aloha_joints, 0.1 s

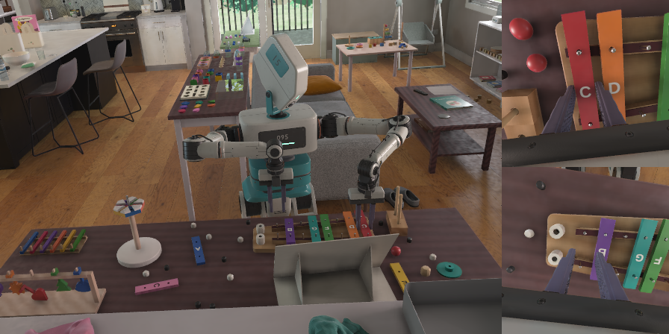R joints 108 28 -95 110 -74 87 -90, 385 -76 888, 0 0 -100, 16 99 0, 36. L joints 104 52 -111 105 96 -78 42, 453 259 795, 0 0 -100, -15 -99 0, 36. Torso joints 247. Base. Camera 1867 -320 1830, -89 9 -45, 14 99 -7
[1.813, 0.905, -1.942, 1.826, 1.674, -1.362, 0.732, 0.29, 1.877, 0.489, -1.667, 1.927, -1.300, 1.525, -1.564, 0.28, 0.247, 0.000, 0.000, 0.000]

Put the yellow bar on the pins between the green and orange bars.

[1.816, 0.906, -1.940, 1.827, 1.677, -1.366, 0.731, 0.37, 1.878, 0.489, -1.667, 1.928, -1.300, 1.524, -1.564, 0.28, 0.247, 0.000, 0.000, 0.000]
